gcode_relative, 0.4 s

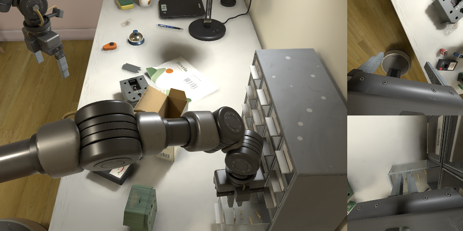R 550 -685 62, 2 -3 -100, 69 -72 3, 12. L 525 -44 209, 0 0 -100, 0 -100 0, 110. Camera 123 -819 826, 54 42 -73, 61 -79 0

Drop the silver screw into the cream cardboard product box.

T1 G91 G1 X-0.1 Y-0.6 Z-17.0
T2 G91 G1 X0.0 Y-0.5 Z-17.9
